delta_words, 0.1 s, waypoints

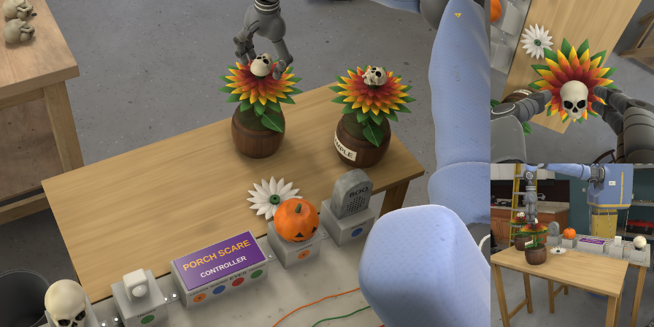R 72 1200 1372, -1 100 0, -76 -1 65, 72, tips 0 -48 177, 15 47 178, -15 47 178. Base. Camera 1499, 2 76 65, 100 -2 0

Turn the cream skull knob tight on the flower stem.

R left 1 up 1 ccw 14 open 1t500500500i500500500m500500500 B500500500
